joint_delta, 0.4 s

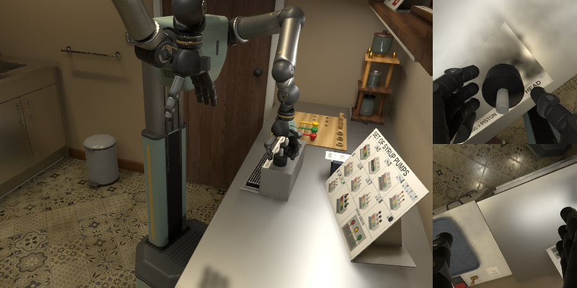R joints -10 140 6 94 -76 48 18, 449 -501 1320, 0 0 -100, 0 100 0, 126, tips 0 -75 145, 23 74 147, 0 74 147, -23 74 147. L joints 110 -6 -126 84 -53 24 -123, 524 -60 1024, 0 0 -100, -56 -83 0, 64, tips 0 41 145, 23 -39 147, 0 -40 147, -23 -39 146. Torso joints 857. Base. Camera 974 -1141 1626, -51 74 -44, 82 58 3

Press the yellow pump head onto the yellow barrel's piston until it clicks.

R500500500500500500500500 L524507515507483520512499t500500500i500500500m500500500r500500500 B500500500
